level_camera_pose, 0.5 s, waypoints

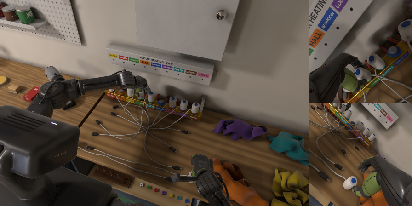R 175 794 383, 1 99 15, 12 -15 98, 52, tips 16 13 124, 24 80 125, 6 80 126, -10 40 66, -22 39 59. L -66 753 804, -6 99 15, -46 10 -88, 27, tips 14 -26 124, 24 -68 125, 6 -67 124, -10 -43 56, -22 -42 51. Base. Camera 875, 1 72 70, 100 -1 0
R544698346501599515512485598052t500500500i500500500m500500500r500500500l500500500 L483688451494599515454510412027t500500500i500500500m500500500r500500500l500500500 B500500500

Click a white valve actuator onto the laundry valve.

R544704345501599515512485598052m500501500r500500499 L483688451494599515454510412029t500502500i500498500m500498500l501501501
